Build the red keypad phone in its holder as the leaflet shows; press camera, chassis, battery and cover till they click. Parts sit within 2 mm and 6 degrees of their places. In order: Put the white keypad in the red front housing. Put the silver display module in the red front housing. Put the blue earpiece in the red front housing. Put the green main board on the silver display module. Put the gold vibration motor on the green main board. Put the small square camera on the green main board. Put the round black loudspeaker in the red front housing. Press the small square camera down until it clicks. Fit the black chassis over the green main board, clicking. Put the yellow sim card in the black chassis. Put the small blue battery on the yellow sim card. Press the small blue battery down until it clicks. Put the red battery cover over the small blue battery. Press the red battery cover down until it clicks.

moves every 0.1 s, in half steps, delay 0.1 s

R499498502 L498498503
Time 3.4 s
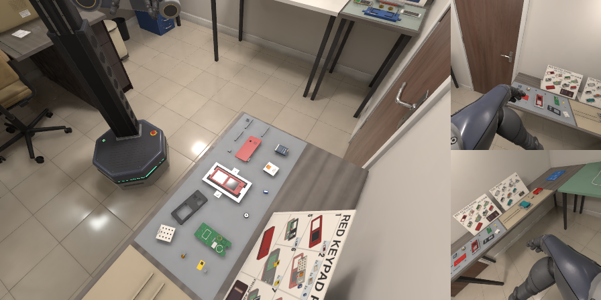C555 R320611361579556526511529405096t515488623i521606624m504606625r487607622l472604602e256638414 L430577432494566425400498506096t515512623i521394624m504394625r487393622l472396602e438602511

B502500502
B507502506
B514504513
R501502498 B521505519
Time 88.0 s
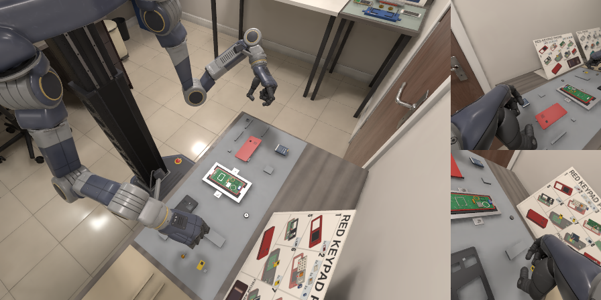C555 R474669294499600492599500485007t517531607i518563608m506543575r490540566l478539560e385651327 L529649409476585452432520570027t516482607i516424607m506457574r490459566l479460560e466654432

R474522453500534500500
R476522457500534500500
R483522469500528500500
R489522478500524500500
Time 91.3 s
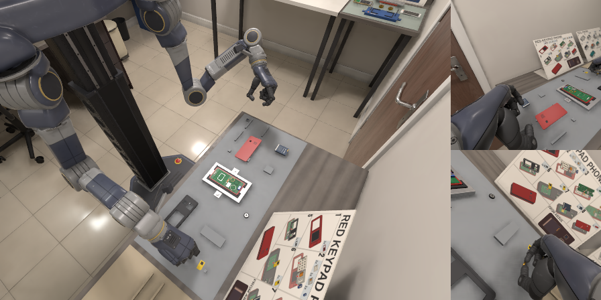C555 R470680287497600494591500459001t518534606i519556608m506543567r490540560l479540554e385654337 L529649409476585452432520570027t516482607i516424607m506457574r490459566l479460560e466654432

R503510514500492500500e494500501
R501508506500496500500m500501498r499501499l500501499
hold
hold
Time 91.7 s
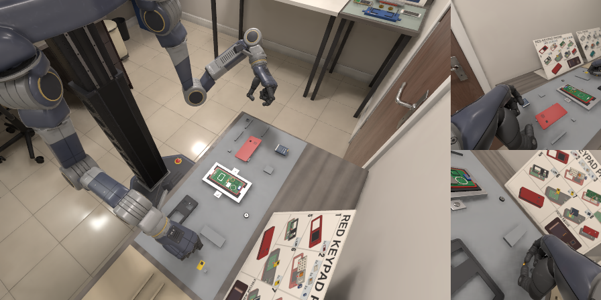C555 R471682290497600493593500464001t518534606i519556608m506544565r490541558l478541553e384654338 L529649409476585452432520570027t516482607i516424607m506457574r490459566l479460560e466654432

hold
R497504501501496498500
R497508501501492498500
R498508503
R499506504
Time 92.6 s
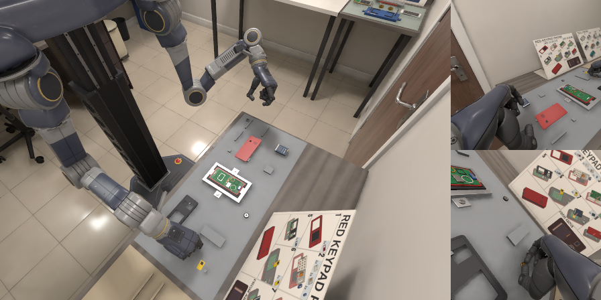C555 R471684291498600494595500467000t518537605i519553606m506544564r490542558l478541553e384654340 L529649409476585452432520570027t516482607i516424607m506457574r490459566l479460560e466654432

Rt500492502
Ri499506501m500499505r500500502
Rt500497501r500500502l500500501
Rl500500501
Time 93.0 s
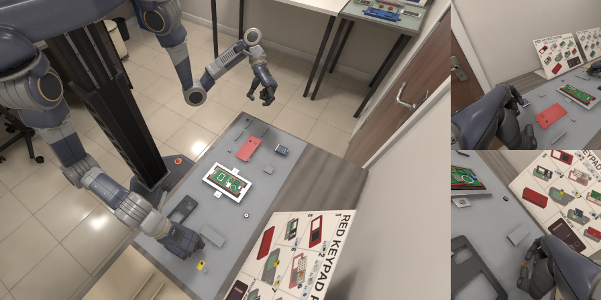C555 R471684291498600494595500467008t518530607i518562607m506544566r490541560l479539555e384654340 L529649409476585452432520570027t516482607i516424607m506457574r490459566l479460560e466654432

R499490502t500501499m500500503r500500502l500500502
R499482502m500500504r500500502
R497478501r500500502l500500502
R497480501r500500502
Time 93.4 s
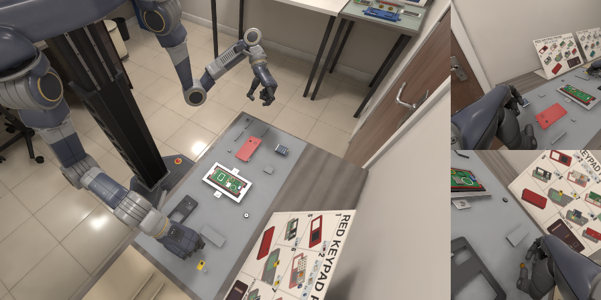C555 R471682291498600494595500467007t518530606i518563608m506543571r490541563l478539557e384654339 L529649409476585452432520570027t516482607i516424607m506457574r490459566l479460560e466654432

R499486502m500501501r500500502l500500502
Rl501500501
Rm500500501r500499501
R498500499m500500501r500499501
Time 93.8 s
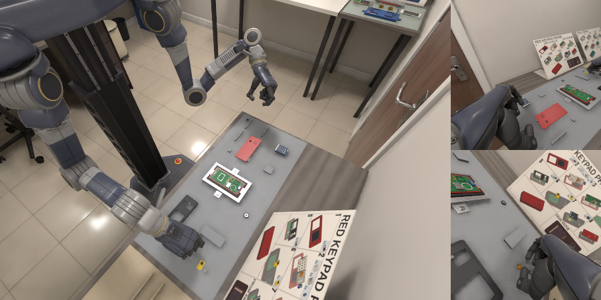C555 R471679291498600494595500467008t518530606i518563608m506544574r490541565l479539559e384654337 L529649409476585452432520570027t516482607i516424607m506457574r490459566l479460560e466654432

R497502501
R496510502
R495518504
R495520504499498502500
R496518502
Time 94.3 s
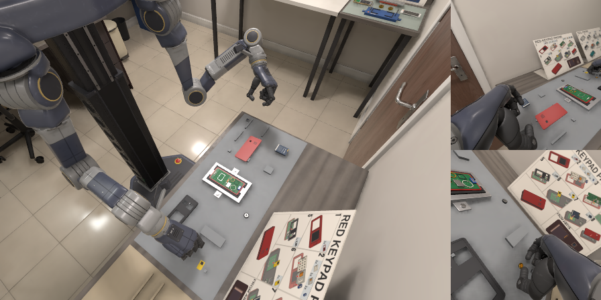C555 R471682291498600494595500467007t518530606i518563608m506543574r490540566l479539559e384654339 L529649409476585452432520570027t516482607i516424607m506457574r490459566l479460560e466654432

hold
hold
hold
Rt499505500i500495500
hold
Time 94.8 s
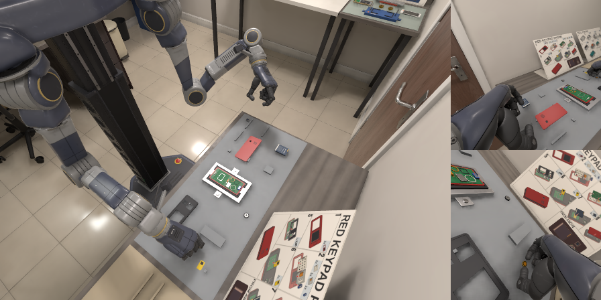C555 R470684291497600493595501468007t518530606i518563608m506544574r490540566l479539559e384655341 L529649409476585452432520570027t516482607i516424607m506457574r490459566l479460560e466654432

Ri501495500
Rt500502500i501495500
Ri501495500
Rt501497500i500499499
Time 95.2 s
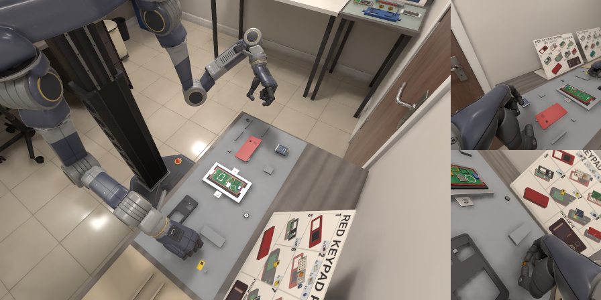C555 R470684291497600493595500468000t517535606i519558608m506544574r490540566l479539559e384655341 L529649409476585452432520570027t516482607i516424607m506457574r490459566l479460560e466654432

Rt501500499i500498498m500500499r500500499
Rt501503498i500498498m500500497r500500497l500500497
R499492502t500504498i500496498
R502476504m500500497r500500497
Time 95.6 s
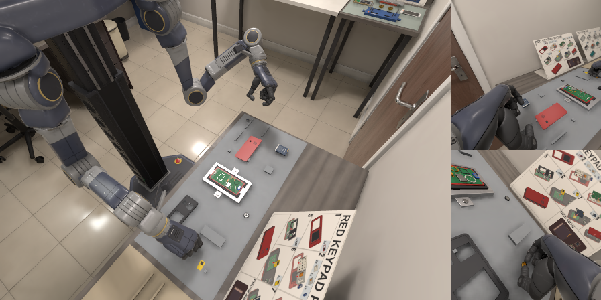C555 R470684291497600493595500468001t518534606i519556607m506544573r490540565l479539559e384655341 L529649409476585452432520570027t516482607i516424607m506457574r490459566l479460560e466654432

R510462517i501495498m500500497r500500497l501501498
R523454540m500500497l501501498
R537456562m500500497r500500497l501501498
R547464576m500500497l500500498
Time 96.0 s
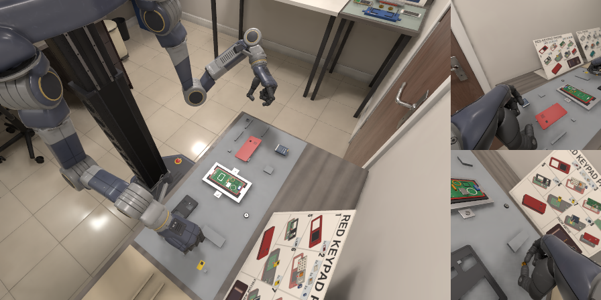C555 R473677295497600493595500468001t518534606i519556608m506544569r490540561l479540555e385654337 L529649409476585453432520570027t516482607i516424607m506457574r490459566l479460560e466654432

R553474585e526490462
R554482588m500500497r500501498l500501498e534488460
R554488588e545488466
R555494589501500498500e555486470
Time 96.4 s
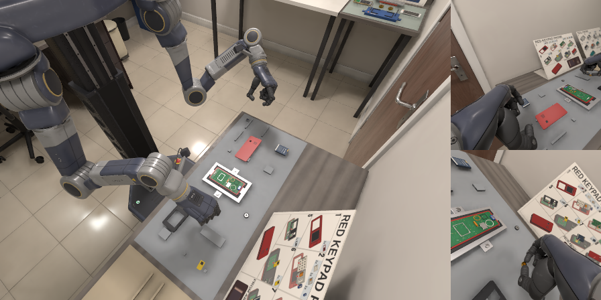C555 R485671313497600493595500468001t518534606i519556608m506544566r490540559l479541553e391652329 L529649409476585452432520570027t516482607i516424607m506457574r490459566l479460560e465653432

R555500586m500501499r500502499e559484475
R552506584e562482484
R547514576
R538520565
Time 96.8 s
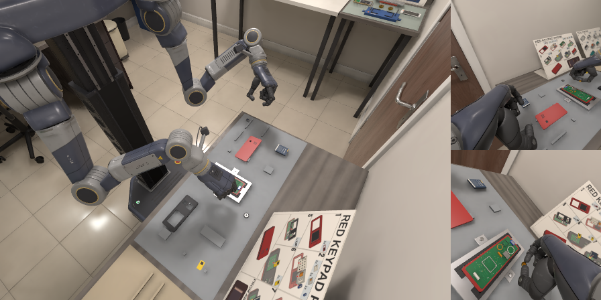C555 R498671332497600493595500468001t518534606i519556608m506545564r490542557l479542552e404648324 L529649409476585453432520570027t516482607i516424607m506457574r490459566l479460560e466654432

R527524545
R515526527
R505522513
hold
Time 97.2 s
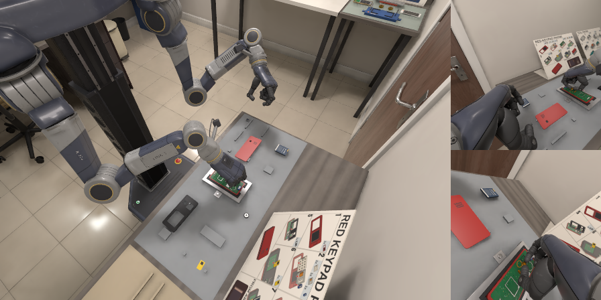C555 R505676343497600493595500468001t518534606i519556608m506545564r490543557l479542552e411647325 L529649409476585452432520570027t516482607i516424607m506457574r490459566l479460560e466654432

hold
hold
R499502497
R501504496
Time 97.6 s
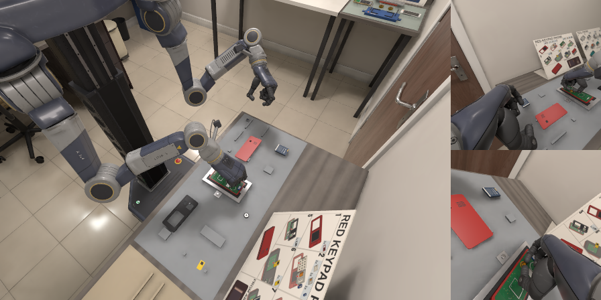C555 R505678343498600493595500468001t518534606i519556608m506545564r490543557l479542552e411647325 L529649409476585452432520570027t516482607i516424607m506457574r490459566l479460560e466654432

R499504497
R498504499
R497502501499500502500
hold
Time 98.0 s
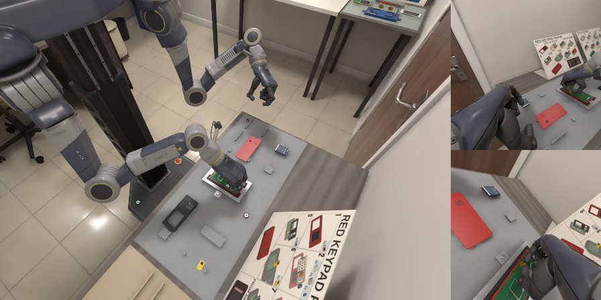C555 R506679343498600493595500468001t518534606i519556608m506545564r490543557l479542552e411647325 L529649409476585452432520570027t516482607i516424607m506457574r490459566l479460560e466654432

hold
hold
Rt500502499i500497498
Rt500501500i500499500
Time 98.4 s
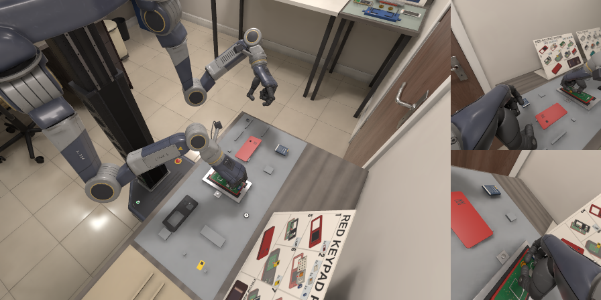C555 R505679343497600493595501468001t518534606i519556608m506545564r490543557l479542552e411647325 L529649409476585452432520570027t516482607i516424607m506457574r490459566l479460560e466654432

Rt500498500i500502500
Rt500496501i500503500
Rt500496500i500504500
Rt500500499i499504500m500499504r500499502l500499502
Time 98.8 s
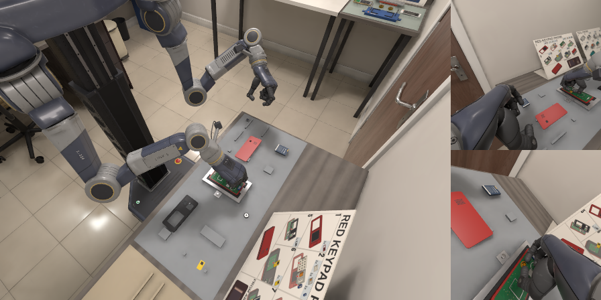C555 R505679343497600493595501468004t518532607i519558608m506545564r490543557l479542552e411647325 L529649409476585452432520570027t516482607i516424607m506457574r490459566l479460560e466654432

R497494501t500502500m500499505
R497486501t500502500m500500506r500497504l501497503
R498480499m500500505r500497504l501498503
R498476499m500500502l500499503
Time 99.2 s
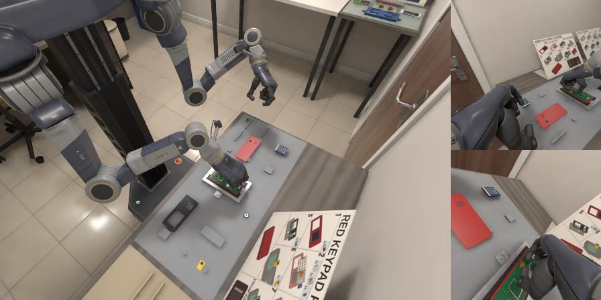C555 R505677343497600493595501468005t518533606i518561608m506544570r490540560l479539555e412647325 L529649409476585452432520570027t516482607i516424607m506457574r490459566l479460560e466654432

R497480501m500500502r500500502l500500502
Rm500500502r500500502l500500502
hold
Rm500500502r500500502l500500502
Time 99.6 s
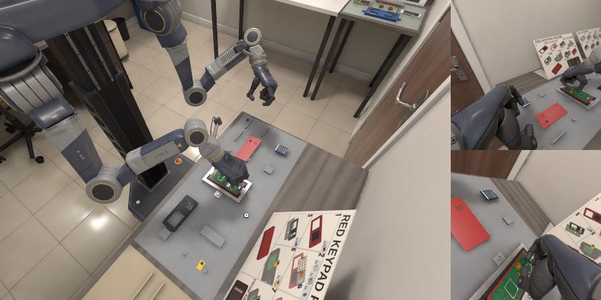C555 R505674343497600493595501468005t518533606i518561608m507544573r491539564l479539558e413646324 L529649409476585452432520570027t516482607i516424607m506457574r490459566l479460560e466654432

hold
R495488497504500498500 L497500501501504498500t501491500i501508501
R490470490506500495500r500501501 L495502504505510496500t501488500i501512501
R474458477510500492500e471506492 L493506507509516494500i501512500
R457452461515500489500e445516499 L490512508512522493500t501494500i501506500
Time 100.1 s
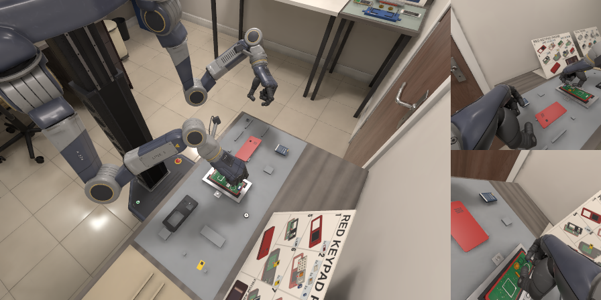C555 R505671342499600495595500468005t518533606i518561608m507544574r491539565l479539559e412646324 L529650409475586455435520573017t517476607i517431608m506457574r490459566l479460560e467653432

R441452445519500486500e425524514 L490516508513528492500e512498518
R431458438519500486500 L489518509512530489500t500503500i500501500e507500536
R429464434517500485500 L488522511513530487500t500504499i501504498m500500499r500500499l500500499e502500540
R427468433516500487500 L490526510513528487500t500498499i500501499m500499500r500501500l500501500e500500536
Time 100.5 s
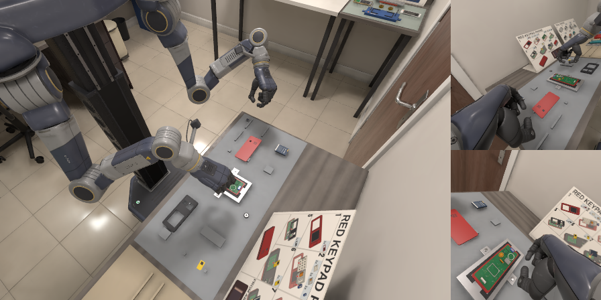C555 R493661332509599508594494468005t518533606i518561608m507544574r491540566l479539559e396651328 L527654412474591468452516586008t518470607i518436608m506457574r490459566l479460560e469653436

R425472432516500487500 L492526509511528488500t500498499i500502499m500500499e500500532
R425478432518500488500 L490526508509530487500t500498500i499499501m500500501e499500526
R427480430518500488500 L490528508510530485500i500501500e498500521
R425482429515498489500 L490528508510530485500t500497499i500503499m500500499r500499498l500499498e497500515
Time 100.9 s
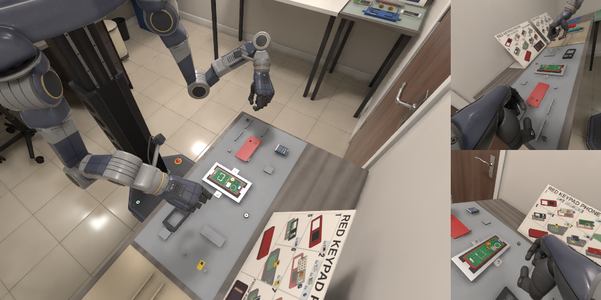C555 R477655317520596521593488466005t518533606i518561608m507544574r491540566l479539559e386655341 L525660414477596482474512596007t517470606i518438607m506457574r490460566l479461560e469653443

R425484432515498489500 L490528508509530484500t500498500i500499500m500499500r500499500l500499500e495500511
R428488436515500489500 L490530508507530483500e493500507
R434490440514500490500 L491530506506530485500m500500501r500500501
R444492447511500491500 L493530507504530483500
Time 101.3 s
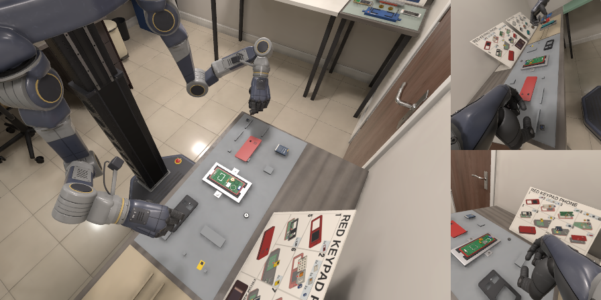C555 R462651303529590532592483465005t518533606i518561608m507544574r491540566l479539559e384655343 L524667416486599493498507600006t517468606i518438607m506456574r490460566l478460559e467653445

R455494457510500492500 L493530507504528483500
R464496468509500494500 L491530506504528483500
R475496480505500496500 L494526505503526485500
R488498492 L495522504502522487500
